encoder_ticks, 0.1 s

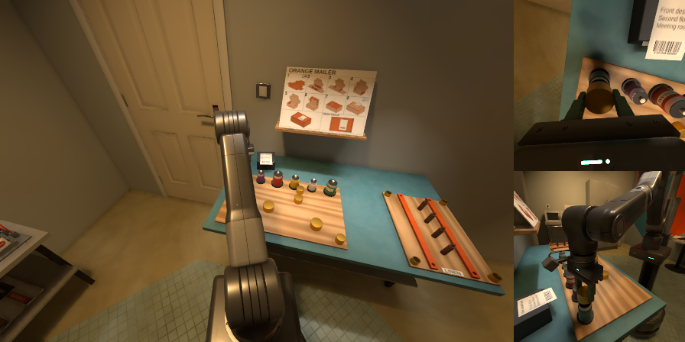R joints -8 68 42 0 70 4, 764 35 879, 0 0 -100, 7 -100 0, 49. Torso joints 489. Base. Camera -82 -3 1540, 76 -3 -65, -4 -100 0
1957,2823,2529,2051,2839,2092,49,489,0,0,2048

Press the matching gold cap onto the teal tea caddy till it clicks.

1957,2837,2528,2051,2827,2091,39,489,0,0,2048
